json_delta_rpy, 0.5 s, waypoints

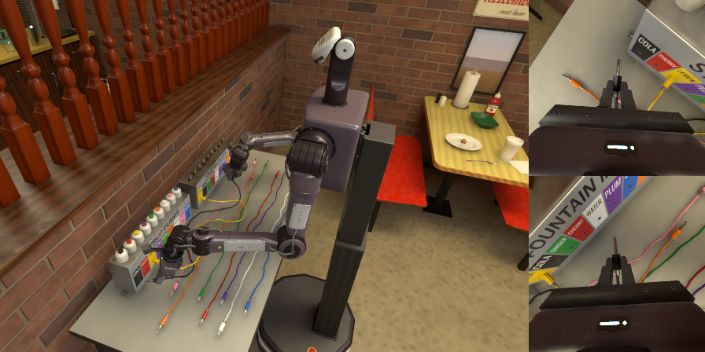R 506 -188 882, 34 -26 -90, -61 -79 0, 13. L 496 446 881, 36 23 -91, 54 -84 0, 13. Base. Camera -48 1010 1878, 24 -76 -60, -94 -34 5

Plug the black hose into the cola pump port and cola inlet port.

{"right": {"position": {"x": 18.4, "y": 97.7, "z": -36.4}, "rotation": {"roll": 0.2, "pitch": 0.2, "yaw": 34.7}, "grip": 0.00}, "left": {"position": {"x": 16.2, "y": 1.9, "z": -37.7}, "rotation": {"roll": 0.0, "pitch": 0.3, "yaw": -27.5}, "grip": 0.00}}
